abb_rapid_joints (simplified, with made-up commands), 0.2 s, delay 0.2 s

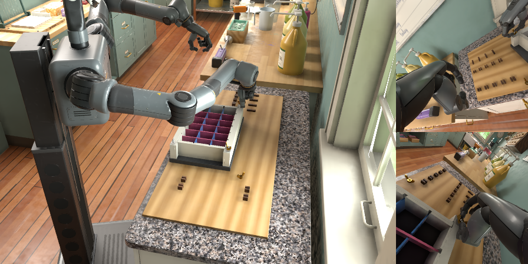R joints 75 31 -63 74 89 -57 -16, 659 53 94, 0 0 -100, 36 93 0, 2, tips 17 32 107, 25 55 109, 6 45 63, -14 43 56. L joints 116 115 -114 129 83 -52 34, 522 363 217, 0 0 -100, -100 10 0, 9, tips 17 -29 108, 25 -64 109, 6 -44 75, -13 -40 67. Torso joints 688. Base. Camera 281 -1302 874, 12 83 -55, 99 -14 0
T_ROB_R: MoveAbsJ [74.6,31.3,-63.5,74.4,88.6,-57.1,-16.2], v10, fine, tool0;
T_ROB_R: g_MoveTo 1.8;
T_ROB_R: Set_thumb [16.8,31.9,106.9];
T_ROB_R: Set_index [24.7,55.5,108.6];
T_ROB_R: Set_middle [5.6,45.0,63.2];
T_ROB_R: Set_ring [-13.6,43.2,56.1];
T_ROB_L: MoveAbsJ [115.7,114.6,-114.0,129.0,83.3,-51.9,33.9], v10, fine, tool0;
T_ROB_L: g_MoveTo 8.9;
T_ROB_L: Set_thumb [17.1,-28.6,107.8];
T_ROB_L: Set_index [25.5,-63.9,108.9];
T_ROB_L: Set_middle [5.6,-44.1,74.5];
T_ROB_L: Set_ring [-13.1,-40.2,66.5];
Set_torso [688.1];
Set_base [0.0,0.0,0.0];

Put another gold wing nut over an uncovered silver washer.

T_ROB_R: MoveAbsJ [74.8,31.5,-63.2,74.7,88.7,-57.5,-16.0], v10, fine, tool0;
T_ROB_R: g_MoveTo 8.6;
T_ROB_R: Set_thumb [16.6,26.5,106.9];
T_ROB_R: Set_index [24.8,60.9,108.7];
T_ROB_R: Set_middle [5.6,45.0,63.1];
T_ROB_R: Set_ring [-13.5,43.2,56.0];
T_ROB_L: g_MoveTo 9.0;
T_ROB_L: Set_thumb [17.0,-28.7,107.7];
T_ROB_L: Set_index [24.9,-64.0,108.8];
T_ROB_L: Set_middle [5.6,-44.1,74.6];
T_ROB_L: Set_ring [-13.1,-40.2,66.6];
